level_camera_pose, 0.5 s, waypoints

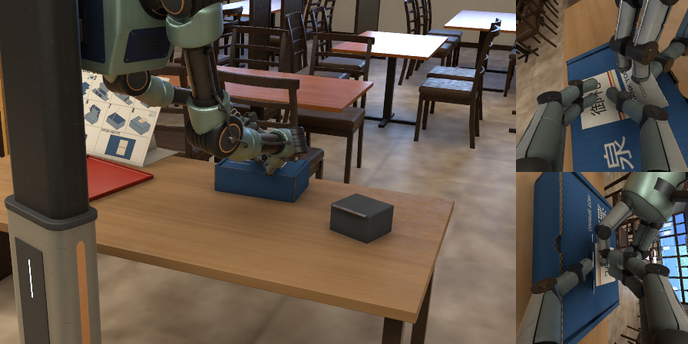R 48 603 1836, -24 46 86, 17 -85 50, 19, tips 0 -21 146, 12 16 146, -12 15 146. L 56 617 1892, 75 63 -21, -52 37 -77, 11, tips 0 14 145, 12 -14 147, -12 -14 147. Base. Camera 715, 1 33 94, 100 -3 0
R512651709476546586517415550019t500500500i500500500m500500500 L514654723575563479448537423011t500500500i500500500m500500500 B500500500

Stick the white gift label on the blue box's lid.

R512649707476546586517415550005t500505499 L514656722574564479447536423025t500515504
